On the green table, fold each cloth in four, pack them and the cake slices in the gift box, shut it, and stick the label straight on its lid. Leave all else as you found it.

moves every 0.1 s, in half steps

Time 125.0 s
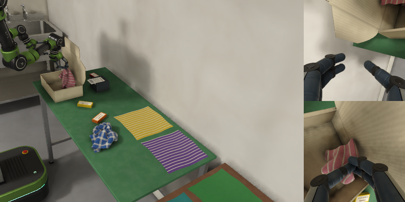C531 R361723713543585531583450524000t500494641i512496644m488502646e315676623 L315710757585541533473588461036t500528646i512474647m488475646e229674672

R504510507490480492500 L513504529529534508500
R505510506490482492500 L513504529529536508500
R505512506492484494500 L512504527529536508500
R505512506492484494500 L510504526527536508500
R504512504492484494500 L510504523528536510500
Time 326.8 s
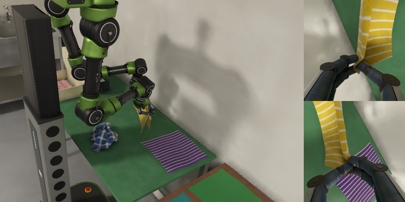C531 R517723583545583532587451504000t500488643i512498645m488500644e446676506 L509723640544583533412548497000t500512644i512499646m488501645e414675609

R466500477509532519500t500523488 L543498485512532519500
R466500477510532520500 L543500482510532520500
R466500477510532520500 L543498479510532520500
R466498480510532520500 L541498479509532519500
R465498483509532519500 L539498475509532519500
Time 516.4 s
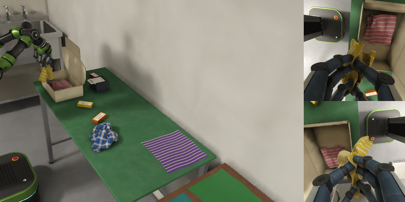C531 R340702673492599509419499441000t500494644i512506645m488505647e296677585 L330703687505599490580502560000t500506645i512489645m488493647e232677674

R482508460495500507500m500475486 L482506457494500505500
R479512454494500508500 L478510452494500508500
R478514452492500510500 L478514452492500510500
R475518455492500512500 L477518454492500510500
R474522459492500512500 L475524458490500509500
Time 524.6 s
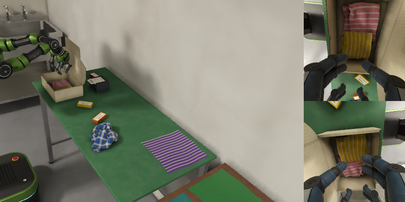C531 R366716682493599510419500441028t500477645i512522646m488522647e305676597 L353716699508599490581500559027t500523645i512479646m488478646e251675677

B500498500
B500492500
B500483500
B500474500
B500466500
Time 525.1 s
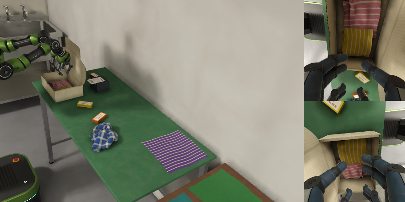C531 R369716677493599510419500441028t500477645i512522646m488522647e309676592 L356716695508599489581500559027t500523645i512479646m488478646e255675672

B500458500
B500451501
B500446501
B500442500
B500439500
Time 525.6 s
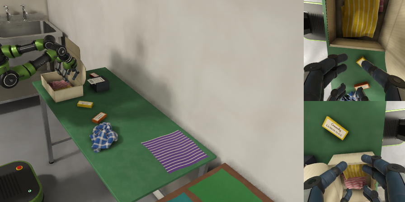C531 R386716655493599510419500441028t500477645i512522646m488522647e325676570 L373716673508599490580500559027t500523645i512479646m488478646e271675650

B500437501
B500435501
B500435500
B500437500
B500441500
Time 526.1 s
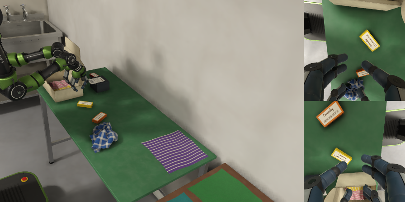C531 R407716627492599510419500441028t500477645i512522646m488522647e346676542 L394716644508599490580500560027t500523645i512479646m488478646e291675623

B500445501
B500450501
B500456500
B500463500
B500471500
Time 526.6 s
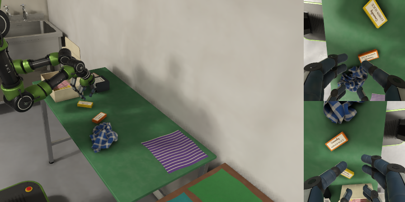C531 R422716607492599510419500441028t500477645i512522646m488522647e361676522 L408716625508599490580500560027t500523645i512479646m488478646e307675602

B500479500
B500488500
B501495500
B504496500
B510491500
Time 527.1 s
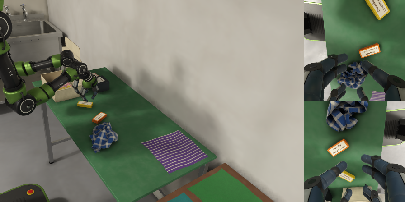C531 R426716601493599510419500441028t500477645i512522646m488522647e366676517 L413716619508599490580500560027t500523645i512479646m488478646e311675597

B516484500
B522478500
B528473500
B533468500
B537464500
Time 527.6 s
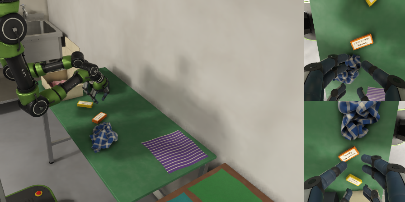C531 R442716599493599510419500441028t500477645i512522646m488522647e384676515 L428716617508599490580499560027t500523645i512479646m488478646e329675595

B541460500
B544457500
B546455501
B548453501
B550451500
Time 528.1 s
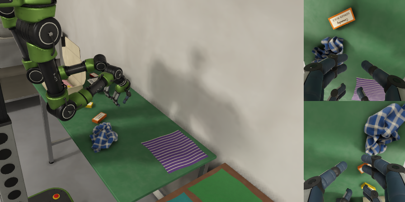C531 R478716595493599510420500441028t500477645i512522646m488522647e417676510 L464716613508599490580500560027t500523645i512479646m488478646e362675590

B551450500
B550451500
B549452500
B547453500
B545455500
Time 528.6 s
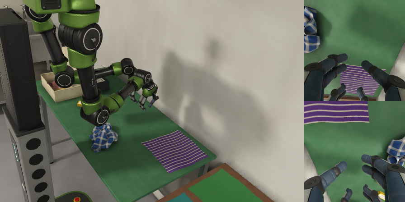C531 R516716590492599510420500441028t500477645i512522646m488522647e455676505 L503717608508599490580500560027t500523645i512479646m488478646e400675585

B542459500
B539463500
B534467500
B529471500
B524476500
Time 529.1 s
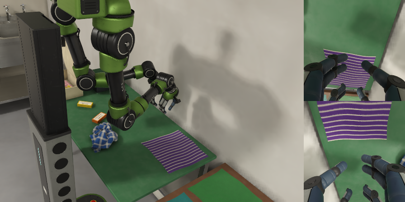C531 R544717586492599510420500441028t500477645i512522646m488522647e483676501 L531717604508599490580500560027t500523645i512479646m488478646e427675581

B519482500
B513488500
B507494500
hold
hold
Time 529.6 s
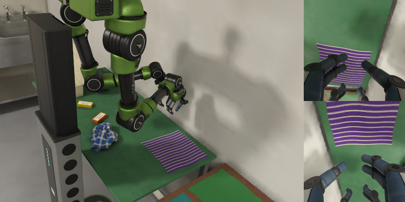C531 R552716585492599510420500441028t500477645i512522646m488522647e491676500 L539717603508599490580500560027t500523645i512479646m488478646e436675580

hold
hold
hold
hold
hold
